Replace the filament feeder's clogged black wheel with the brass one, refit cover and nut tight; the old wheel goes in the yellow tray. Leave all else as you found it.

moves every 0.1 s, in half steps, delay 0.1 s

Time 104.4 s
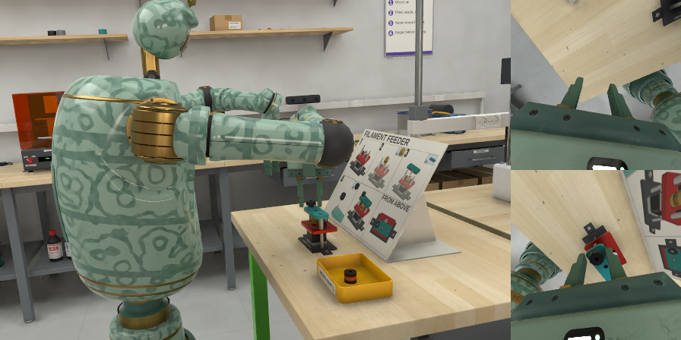C511 R531579528499600500600501493036e533528455 L510567580501600500453500412046e457507631

R500498500500392500500
R500498500500392500500
R500498500500392500500
R499498498500392500500
R499498498500390500500
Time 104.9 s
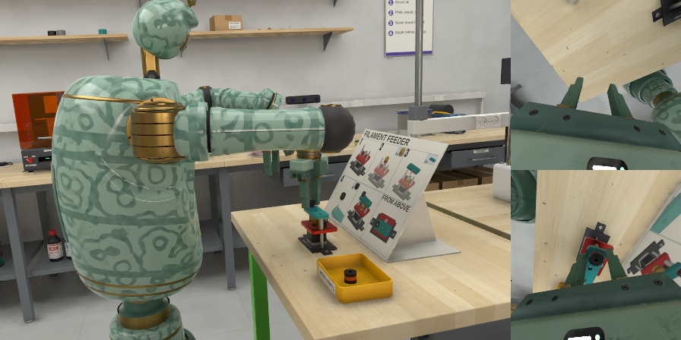C511 R531579528500600500560500580036e533521455 L510567580501600500453500412046e457507631

R500498500500390500500
R500498500500390500500
R500498500500390500500
R498500501500392500500
R498500501500392500500
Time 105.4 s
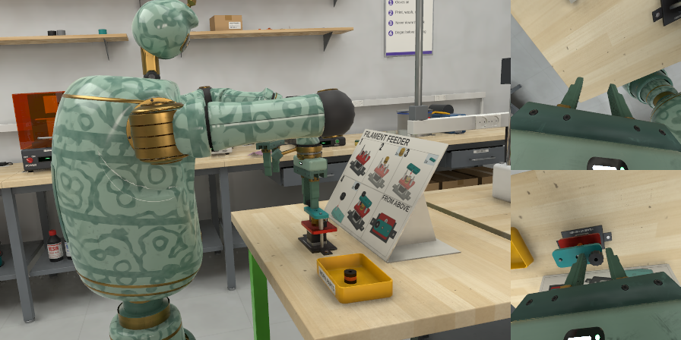C511 R531579528500600500461500592036e533514456 L510567580501600500453500412046e457507631

R499498498500390500500
R499498498500390500500
R500498500500392500500
R500498500500390500500
R500498500500392500500
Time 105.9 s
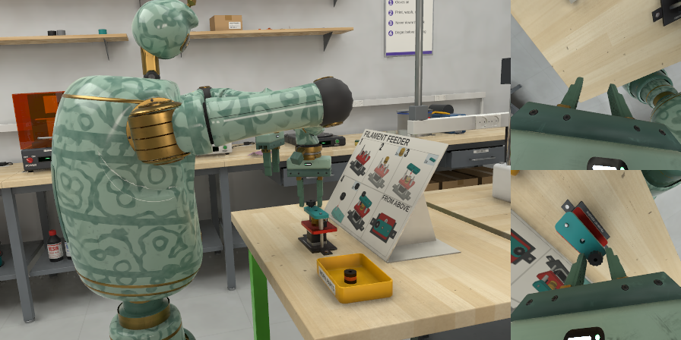C511 R531579528500600500400500505036e533507457 L510567580501600500453500412046e457507631

R499500498500390500500
R499498498500392500500
R500498500500390500500
R500498500498390501500
R500498500500392500500
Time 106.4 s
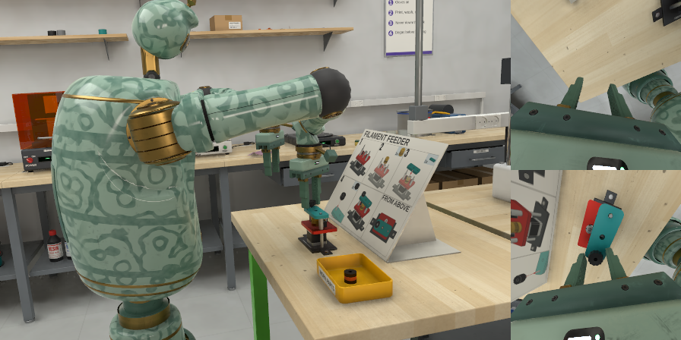C511 R531579528500600501437500422036e532504457 L510567580501600500453500412046e457507631

R497500499500392500500
R499500498500392500500
R500498500500390500500
R500498500500398500500
R499500498499438498500
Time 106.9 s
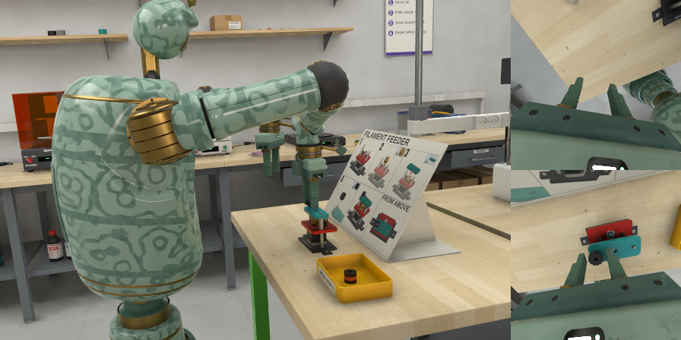C511 R531579528499600501533501406036e531501458 L510567580501600500453500412046e457507631

R499500498500478500500
hold
R500498500500500500464
hold
hold
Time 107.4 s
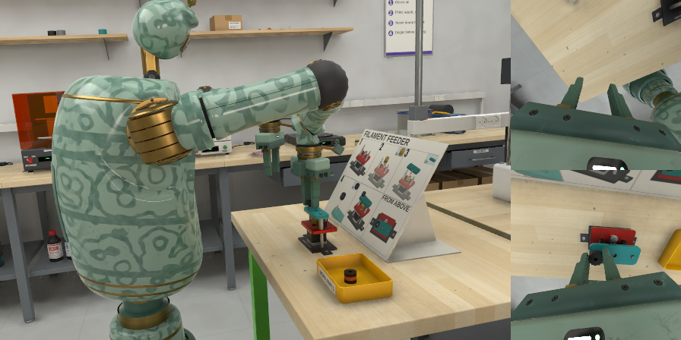C511 R531579528499600501551501414024e531500459 L510567580501600500453500412046e457507631

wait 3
R499498498500546500500
R499498498500592500500
R499498498500608500500e503514498
R499498498500610500500
R499498498500610500500
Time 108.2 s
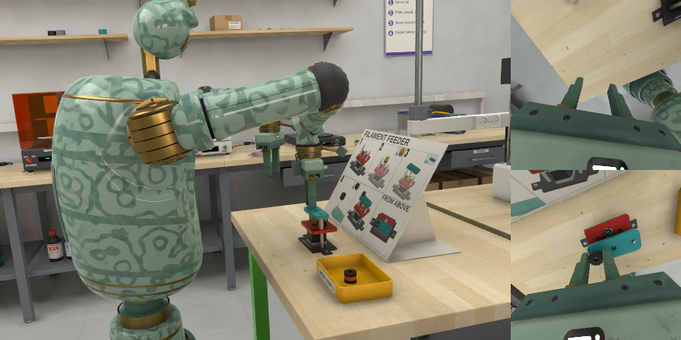C511 R531579528500600501499501400024e532502458 L511567581501600500453500412046e457507631

R499498498500608500500
R499498498500610500500
R499498498500608500500
R499498498500610500500
R499498498500610500500
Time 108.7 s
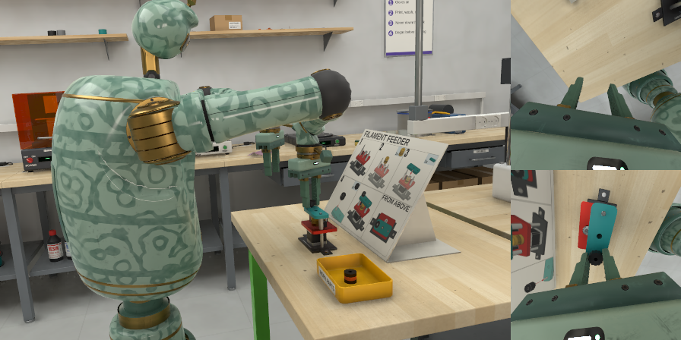C511 R531579528500600500413500450024e532505457 L510567581501600500453500412046e457507631

R497498499500610500500
R497498499500608500500
R497498499500610500500e503524491
R497498499500610500500
R497498499502608499500
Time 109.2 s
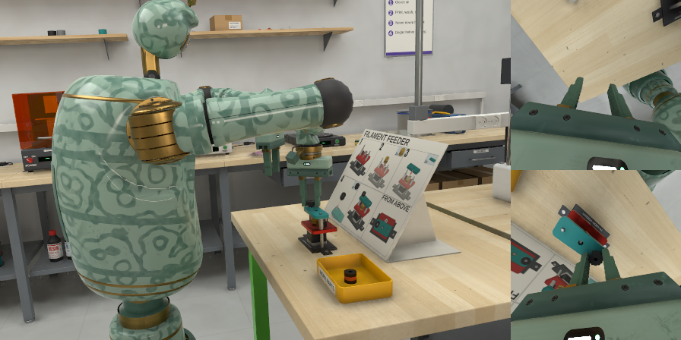C511 R531579528499600500413499549024e533510456 L511567580501600500453500412046e457507631

R497498499502610499500
R497498499500610500500
R497498499500608500500
R497498499500610500500
R497498499500608500500
